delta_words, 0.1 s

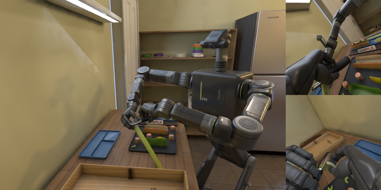R -54 404 873, 48 49 -73, -84 1 -54, 7, tips 15 33 124, 24 55 125, 7 55 126, -10 43 56, -22 42 51. L 22 370 901, -23 86 46, 40 52 -76, 19, tips 17 -29 124, 21 -65 126, 4 -63 125, -12 -61 122, -24 -49 104. Base. Camera 1404, 0 26 97, 100 2 0

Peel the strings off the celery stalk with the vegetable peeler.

R right 0 close 7t502515495i498493497m499492496r500500500l500500500 L left 1 down 8 away 4 cw 1 close 15t500472489i499515496m500507497r500504499l500500500 B500500500
